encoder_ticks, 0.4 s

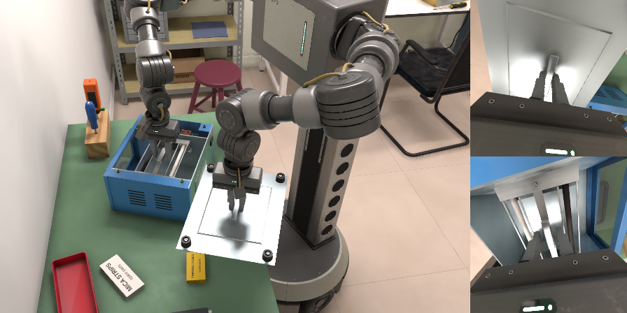R joints 94 3 -117 87 -63 5 126, 522 -56 144, 0 0 -100, 73 -68 0, 30. L joints 108 39 -123 115 -65 3 30, 472 290 216, 0 0 -100, 73 -68 0, 14. Torso joints 836. Base. Camera 878 906 1040, -40 -63 -67, -85 53 2
3115,2088,711,3033,1330,2107,3486,30,3272,2491,648,3360,1309,2084,2393,14,836,0,0,2048

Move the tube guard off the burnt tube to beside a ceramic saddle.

3115,2088,711,3033,1330,2107,3486,2,3274,2491,648,3361,1308,2086,2394,0,836,0,0,2048
